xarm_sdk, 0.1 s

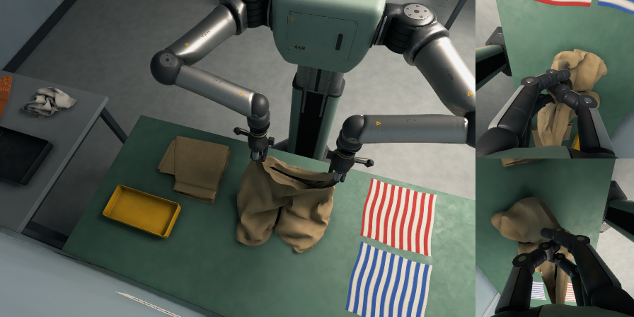R 384 -124 222, 9 -1 -100, -100 -1 -9, 0, tips 0 -1 142, 23 -12 140, 0 14 151, -23 -12 139. L 376 172 222, 8 1 -100, 100 1 8, 0, tips 0 -1 140, 23 14 139, 0 -14 150, -23 -1 142. Base. Camera 911 98 1280, -41 -25 -88, -35 93 -10
right.set_servo_cartesian([383.8, -124.3, 222.2, -174.7, -0.7, -89.3])
right.set_gripper_position(0)
right.move_thumb(0.0, -0.7, 142.4)
right.move_index(23.0, -11.7, 139.8)
right.move_middle(0.0, 13.6, 150.6)
right.move_ring(-23.0, -11.8, 139.4)
left.set_servo_cartesian([375.6, 172.1, 222.3, 175.3, -0.3, 90.3])
left.set_gripper_position(0)
left.move_thumb(0.0, -1.5, 139.7)
left.move_index(23.0, 13.6, 139.1)
left.move_middle(0.0, -14.4, 150.3)
left.move_ring(-23.0, -1.1, 141.8)
base.move(0.0, 0.0, 0.0)

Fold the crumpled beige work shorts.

right.set_servo_cartesian([384.6, -124.7, 222.5, -174.8, -0.8, -89.2])
right.move_thumb(0.0, 19.9, 128.2)
right.move_index(23.0, -12.6, 138.9)
right.move_middle(0.0, -14.5, 138.1)
left.set_servo_cartesian([376.0, 172.3, 222.2, 175.3, -0.4, 90.3])
left.move_thumb(0.0, -16.2, 129.9)
left.move_index(23.0, 13.5, 139.1)
left.move_middle(0.0, 11.9, 138.2)
left.move_ring(-23.0, 0.3, 141.2)
base.move(0.1, 0.0, 0.0)
